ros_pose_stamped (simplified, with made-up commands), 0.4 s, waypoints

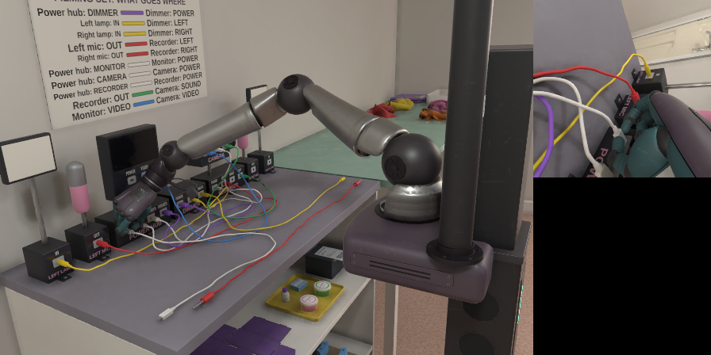R 739 178 41, 53 0 -85, -7 100 -4, 1, tips 22 35 106, 18 58 108, 6 45 63, -10 43 56, -22 41 51. Base. Camera -188 905 519, 53 -80 -30, -84 -54 -5
pose: {position: {x: 0.7386, y: 0.1780, z: 0.0408}, orientation: {x: -0.042, y: 0.960, z: -0.011, w: 0.277}}
gripper: {position: 0.0015}
thumb: {thumb_x: 0.0218, thumb_y: 0.0349, thumb_z: 0.1061}
index: {index_x: 0.0185, index_y: 0.0580, index_z: 0.1077}
middle: {middle_x: 0.0064, middle_y: 0.0447, middle_z: 0.0627}
ring: {ring_x: -0.0104, ring_y: 0.0431, ring_z: 0.0559}
little: {little_x: -0.0217, little_y: 0.0414, little_z: 0.0513}
base: {forward: 0.0000, left: 0.0000, turn_left: 0.000}

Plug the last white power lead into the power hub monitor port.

pose: {position: {x: 0.7392, y: 0.1771, z: 0.0413}, orientation: {x: -0.040, y: 0.960, z: -0.012, w: 0.278}}
gripper: {position: 0.0089}
thumb: {thumb_x: 0.0216, thumb_y: 0.0299, thumb_z: 0.1058}
index: {index_x: 0.0173, index_y: 0.0634, index_z: 0.1078}
middle: {middle_x: 0.0064, middle_y: 0.0439, middle_z: 0.0633}
ring: {ring_x: -0.0105, ring_y: 0.0425, ring_z: 0.0558}
little: {little_x: -0.0212, little_y: 0.0413, little_z: 0.0517}
base: {forward: -0.0002, left: 0.0000, turn_left: 0.000}
